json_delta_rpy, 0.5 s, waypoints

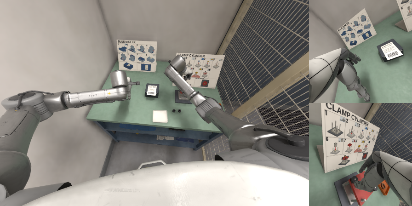R 727 -344 170, 0 0 -100, 34 -94 0, 17, tips 15 28 134, 17 74 135, 7 47 80, -11 44 71. L 643 82 209, 0 0 -100, -100 0 0, 104, tips 9 10 133, 25 -112 135, 6 -113 135, -11 -113 131. Base. Camera 129 -12 755, 57 -9 -82, -16 -99 0

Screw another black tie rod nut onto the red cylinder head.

{"right": {"position": {"x": -0.3, "y": -0.4, "z": -15.4}, "rotation": {"roll": 0.0, "pitch": -0.2, "yaw": 0.0}, "grip": 0.15, "thumb": {"thumb_x": 0.0, "thumb_y": 2.0, "thumb_z": 0.0}, "index": {"index_x": 0.5, "index_y": -0.3, "index_z": -0.1}, "middle": {"middle_x": -0.1, "middle_y": 0.1, "middle_z": 0.3}, "ring": {"ring_x": 0.0, "ring_y": 0.0, "ring_z": 0.1}}, "left": {"position": {"x": 0.2, "y": 0.3, "z": -0.2}}}
